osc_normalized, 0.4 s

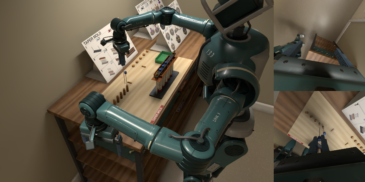R 547 -97 1098, 1 1 -100, 64 -77 0, 12. L 451 449 1108, 0 0 -100, 100 -8 0, 110. Base. Camera 202 853 1742, 21 -73 -65, -97 -23 -5

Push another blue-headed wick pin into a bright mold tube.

[-0.407, -0.312, 0.200, 0.000, 0.000, 0.000, 0.99, 0.000, 0.000, 0.000, 0.000, 0.000, 0.000, -1.00, 0.000, 0.000, 0.000]
